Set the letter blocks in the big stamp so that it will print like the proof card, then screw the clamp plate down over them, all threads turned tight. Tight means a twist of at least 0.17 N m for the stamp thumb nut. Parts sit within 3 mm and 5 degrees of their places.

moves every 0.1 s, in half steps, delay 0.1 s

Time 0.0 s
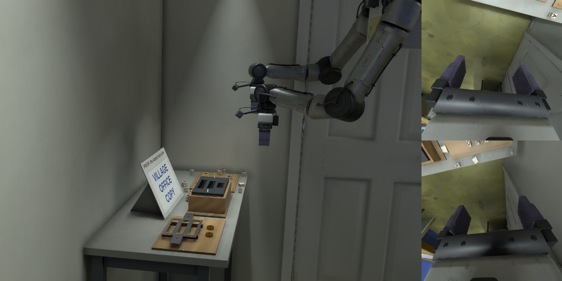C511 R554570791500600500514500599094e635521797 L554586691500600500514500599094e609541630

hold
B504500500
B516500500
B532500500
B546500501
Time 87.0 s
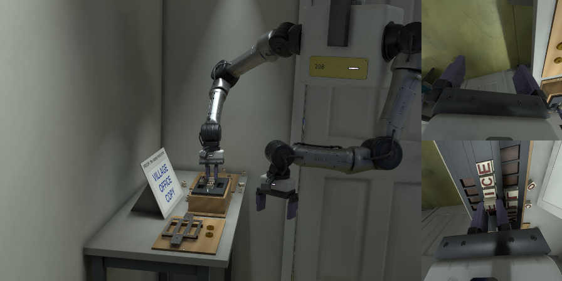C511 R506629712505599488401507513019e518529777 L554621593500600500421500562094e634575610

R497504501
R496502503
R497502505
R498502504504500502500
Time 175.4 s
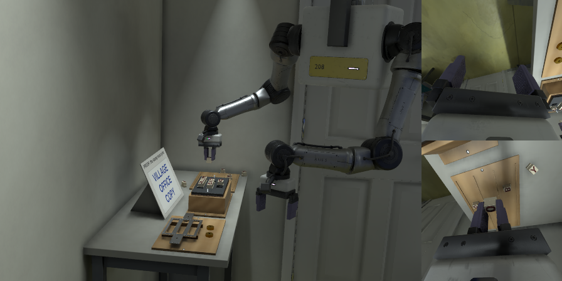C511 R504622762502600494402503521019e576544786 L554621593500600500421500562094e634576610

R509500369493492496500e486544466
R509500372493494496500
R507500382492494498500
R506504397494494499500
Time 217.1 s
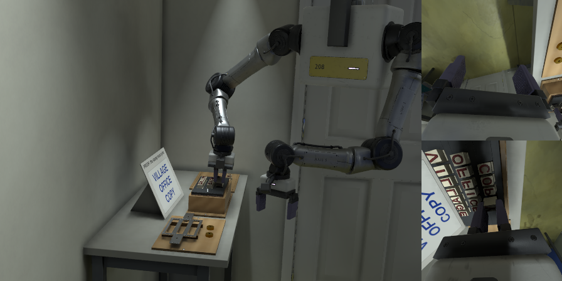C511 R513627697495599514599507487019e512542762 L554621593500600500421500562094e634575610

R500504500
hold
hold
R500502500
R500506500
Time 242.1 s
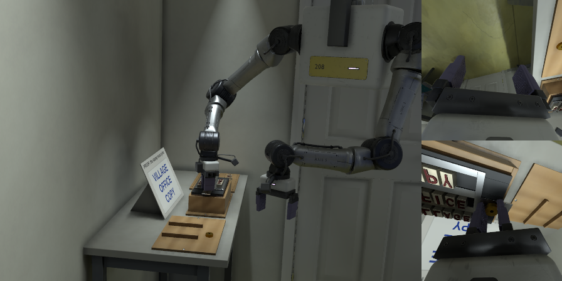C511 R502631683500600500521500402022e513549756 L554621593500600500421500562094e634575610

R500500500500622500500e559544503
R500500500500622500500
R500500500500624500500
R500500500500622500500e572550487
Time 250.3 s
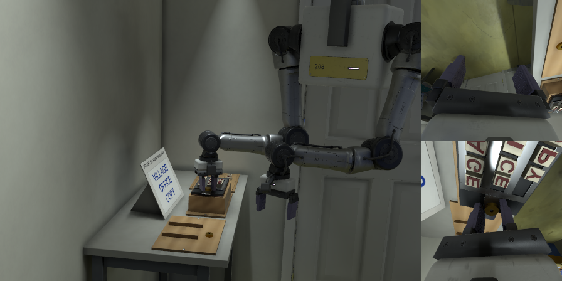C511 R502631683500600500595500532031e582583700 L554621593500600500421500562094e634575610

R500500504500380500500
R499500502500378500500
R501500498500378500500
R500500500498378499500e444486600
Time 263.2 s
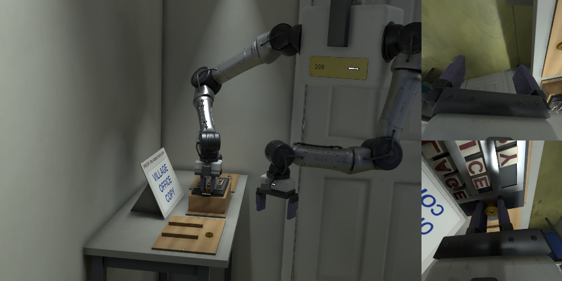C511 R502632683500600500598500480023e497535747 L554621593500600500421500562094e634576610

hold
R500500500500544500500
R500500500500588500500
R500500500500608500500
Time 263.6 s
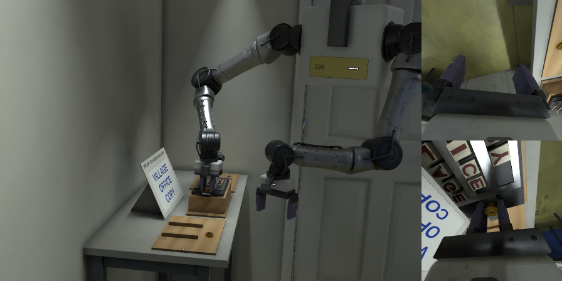C511 R502632683500600500592500461022e498535747 L554621593500600500421500562094e634576610

R500500500500610500500
R500500500500610500500e522520514
R500500500500610500500
R500500500500610500500
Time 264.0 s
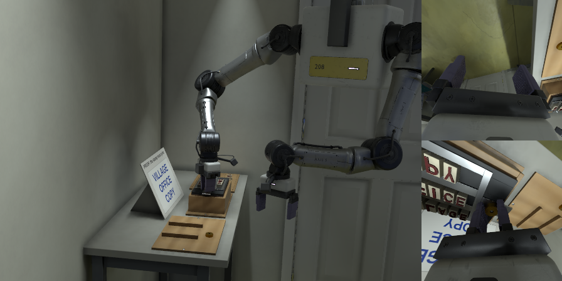C511 R502632683500600500537500407022e501539750 L554621593500600500421500562094e634576610

R500500500500610500500
R501500498500610500500
R501500498500610500500
R501500498500610500500
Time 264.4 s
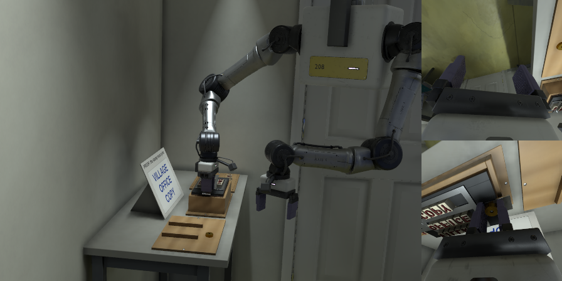C511 R502632683500600500460500408022e506543753 L554621593500600500421500562094e634575610

R501500498500610500500
R501500498500610500500e537530510
R501500498500610500500
R501500498500610500500
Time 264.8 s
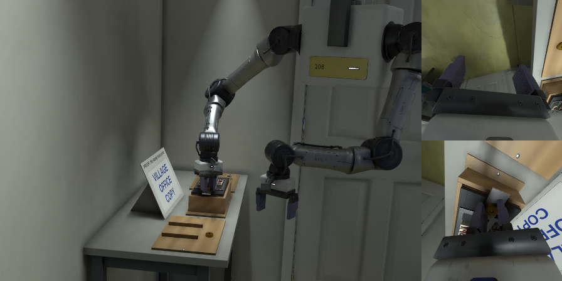C511 R502632683500600500407500464022e512548755 L554621593500600500421500562094e634575610

R501500498500610500500
R501500498500610500500
R499500497500610500500e558542501
R498500499500610500500
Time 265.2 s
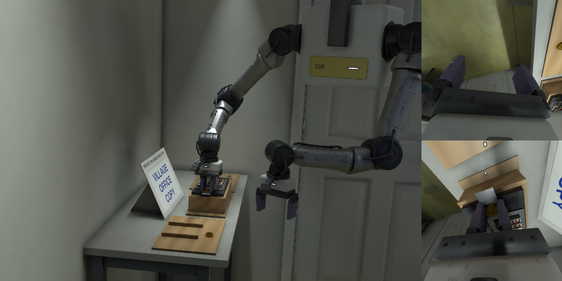C511 R502632683500600500409500541022e521555756 L554621593500600500421500562094e634575610

R501500498499610502500
R501500498499610502500
R501500498499610502500
R500500500498608499500
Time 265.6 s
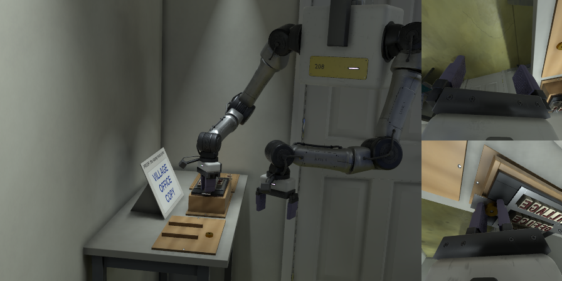C511 R502632683500600500465499594022e534564755 L554621593500600500421500562094e634575610

R498500499498604499500
R500500500500580500500
R501500498500554500500
R500500500500540500500
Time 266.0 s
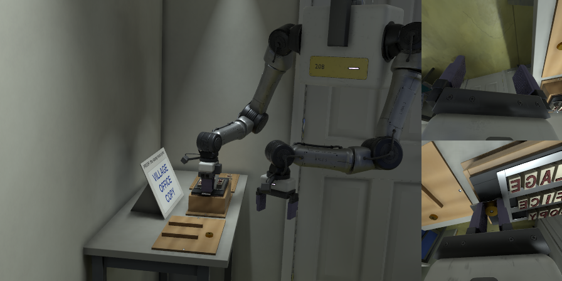C511 R502632683500600500529500596022e548572749 L554621593500600500421500562094e634575610

R500500500500536500500
R500500500500536500500
R500500500500532500500
R500498500500520500500
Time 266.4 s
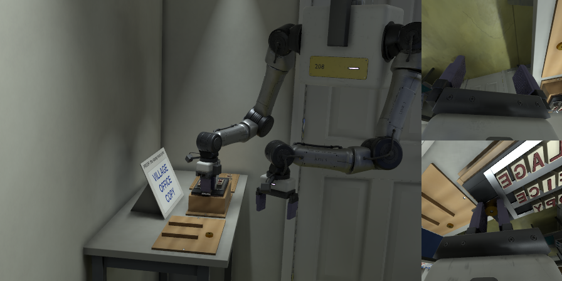C511 R502632683500600500553500585022e553575746 L554621593500600500421500562094e634575610

R500498500500508500500
hold
hold
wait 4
R498496499500526500500
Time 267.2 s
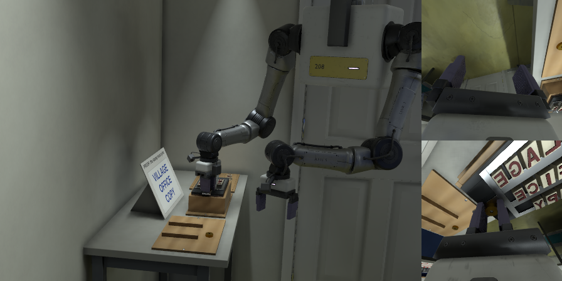C511 R502632683500600500558500581022e555576744 L554621593500600500421500562094e634575610

R498496499500550500500
R500498500500540500500
R500498500500516500500
hold
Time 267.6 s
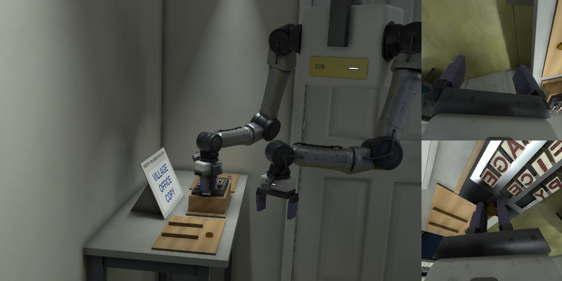C511 R502632683500600500576500565022e560578741 L554621593500600500421500562094e634575610

hold
R498496499500528500500
R500496500500550500500
R500498500500540500500
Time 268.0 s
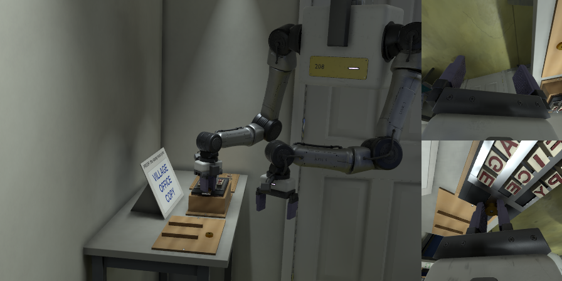C511 R502632683500600500584500555022e561579739 L554621593500600500421500562094e634575610

R500498500
hold
hold
R500496500500530500500
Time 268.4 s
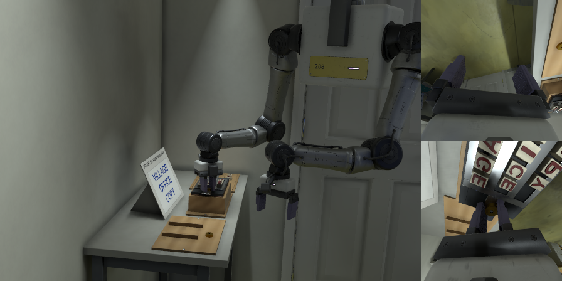C511 R502632683500600500590500545022e564580736 L554621593500600500421500562094e634575610

R500496500500558500500e530512464
R500498500500572500500
R498498499500568500500
R500500500500494500500
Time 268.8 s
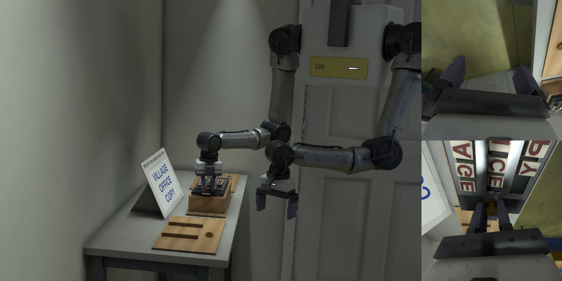C511 R502632683500600500600500508023e569582730 L554621593500600500421500562094e634575610

hold
hold
hold
hold
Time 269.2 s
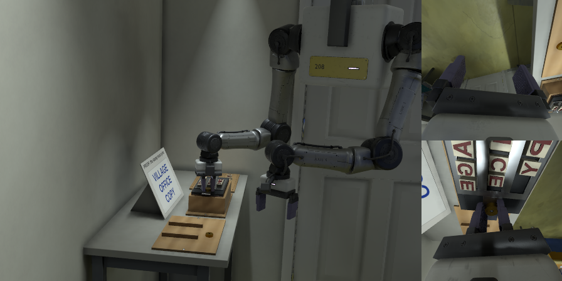C511 R502632683500600500599500516022e569582730 L554621593500600500421500562094e634575610

R499498502500526500500
R499498502502548501500e520506470
R500498500502540501500
R500498500500518500500
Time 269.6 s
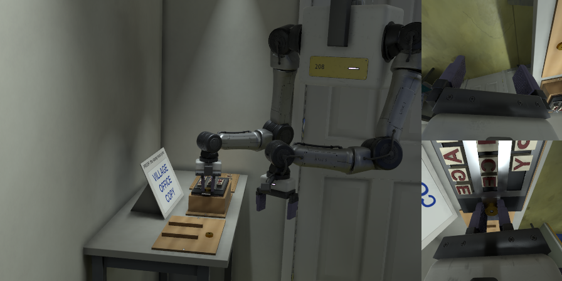C511 R502632683500600500600500496024e571583727 L554621593500600500421500562094e634575610

hold
hold
R500498500500502500512
hold
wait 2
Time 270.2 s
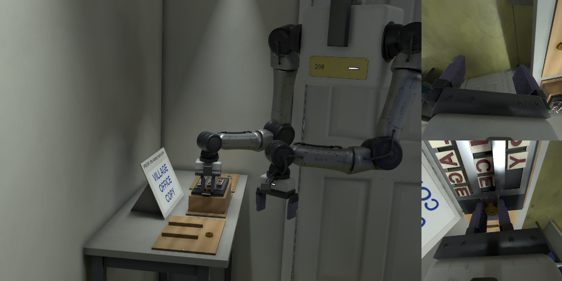C511 R502632683500600500600500493023e572583725 L554621593500600500421500562094e634575610

R500500500
hold
R500496500
R500486500
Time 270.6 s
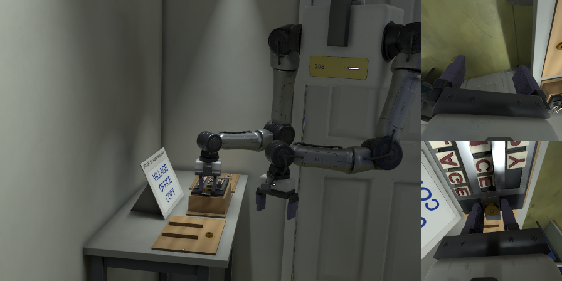C511 R502632683500600500600500492035e572583725 L554621593500600500421500562094e634575610

R501472498500496500503
R501462494500490500500
R500466482500476500500
R499480468500460500500
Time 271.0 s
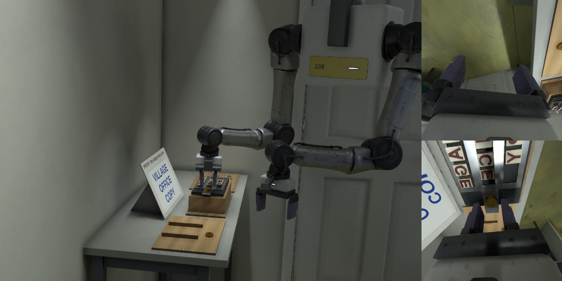C511 R502626682500600500600500497038e572583726 L554621593500600500421500562094e634575610

R500492453500442500500
R501498442501428498500e444494514
R501500437500420500500
R499500436500416500500
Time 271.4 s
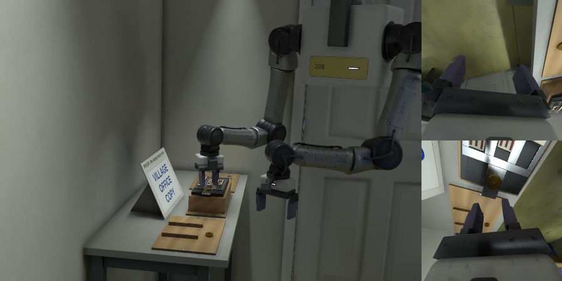C511 R503624672500600500592500540038e564582728 L554621593500600500421500562094e634575610

R502500436500416500500
R500500435498418499500
R500500435498416499500
R500500435500418500500
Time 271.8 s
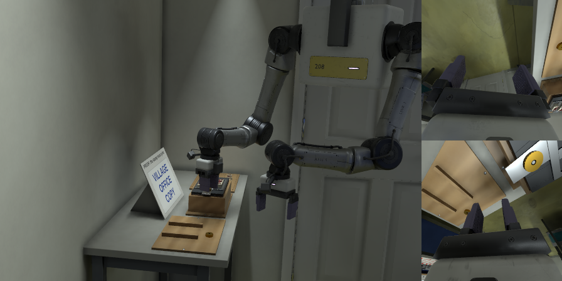C511 R503624659500600500552500585038e551581727 L554621593500600500421500562094e634575610

R502498436500418500500
R502498436498418499500
R500500435498416499500
R500500435500416500500
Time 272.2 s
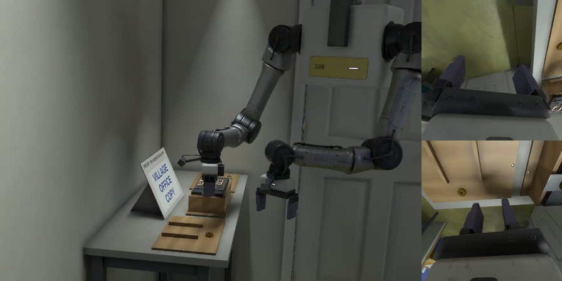C511 R503624645500600500495500600038e538578721 L554621593500600500421500562094e634575610

R500502435500418500500
R502508436500418500500
R501526437500420500500
R501546442500424500500
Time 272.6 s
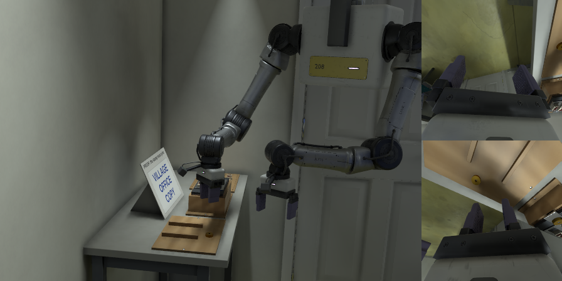C511 R504625632499600500439499580038e528574711 L554621593500600500421500562094e634575610

R501562451499436497500
R502570465498454499500
R502562479500472500500
R502542492500488500500
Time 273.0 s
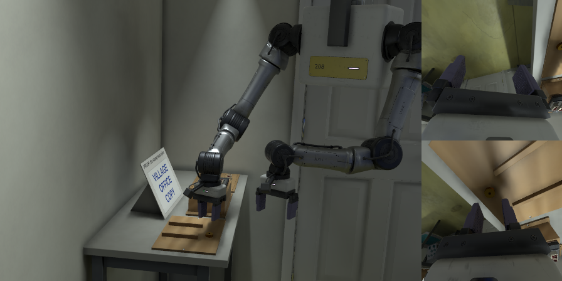C511 R504639623500600500413500549038e525572700 L554621593500600500421500562094e634575610

R499522497
R499510502
hold
hold
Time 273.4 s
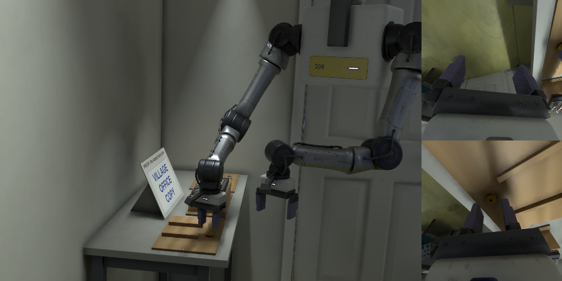C511 R504643622500600500411500546038e526572697 L554621593500600500421500562094e634575610

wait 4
R500502500
hold
hold
hold
R501500498500488500500
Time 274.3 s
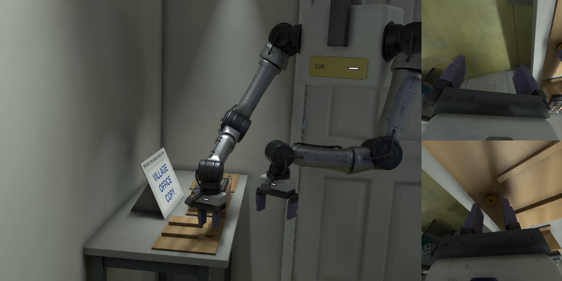C511 R504643622500600500411500546038e526572697 L554621593500600500421500562094e634575610

R503504499500476500500
R502508501500474500500
R501512503500480500500
R499520502
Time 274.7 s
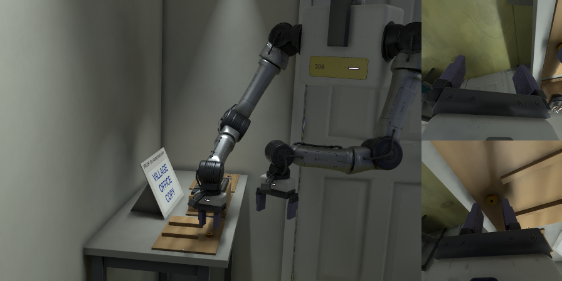C511 R504644622500600500406500535038e525572696 L554621593500600500421500562094e634575610

R500530500500496500500
R500530500
R503524499
R500516500
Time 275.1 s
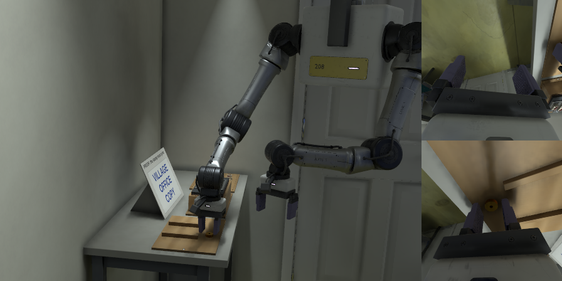C511 R504649622500600500405500530038e526572694 L554621593500600500421500562094e634575610

R500510500
hold
R500502500
R500502500499500502461
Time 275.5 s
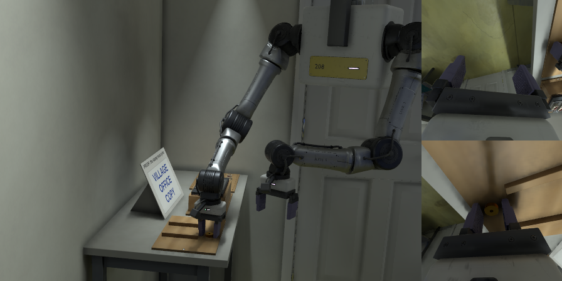C511 R504652622500600500405500530038e527572693 L554621593500600500421500562094e634575610

hold
R500500500500500500500
hold
hold
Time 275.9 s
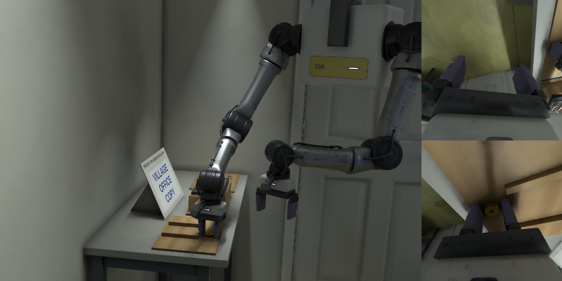C511 R505652622500600500405500530038e527572693 L554621593500600500421500562094e634575610

hold
hold
hold
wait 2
R500490500
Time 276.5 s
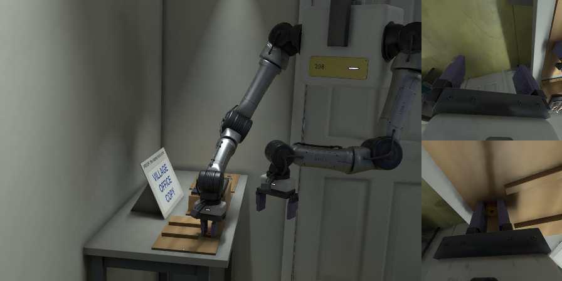C511 R504652622500600500405500530022e527572693 L554621593500600500421500562094e634575610

R501478503
R501456507500494500500
R500438518500484500500
R501420534500466500500e457482566
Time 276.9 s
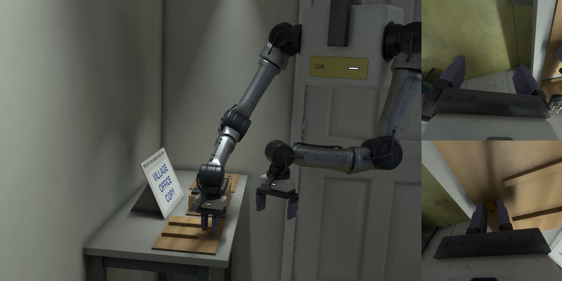C511 R505645623500600500404500527022e525572696 L554621593500600500421500562094e634575610

R502412553501450498500
R503416573501434498500
R504428583501424498500
R506450589501418498500
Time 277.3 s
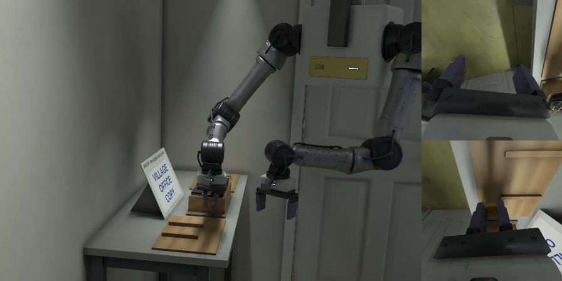C511 R505628635499600499401499489022e516567712 L554621593500600500421500562094e634576610

R506470589501416498500
R506488589501416498500
R506496589500418500500
R504500588500418500500
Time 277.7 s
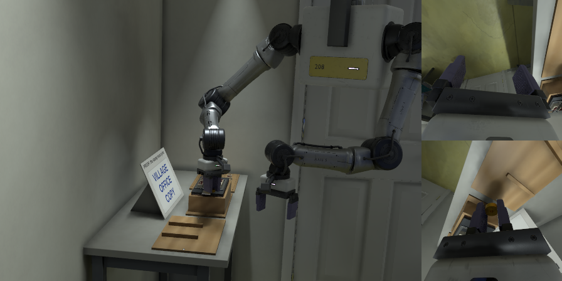C511 R506622653500600500424500435022e506556730 L554621593500600500421500562094e634576610

R504500588500418500500
R504500588500418500500
R504500588501418498500
R506500589501418498500
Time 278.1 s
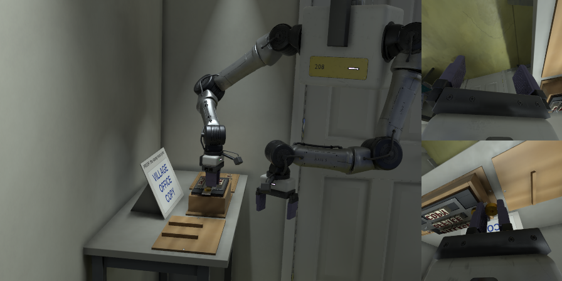C511 R506622671500600499473499404022e501543744 L554621593500600500421500562094e634576610

R504500588500418500500
R505500586500418500500
R505500586500418500500
R505500586500418500500
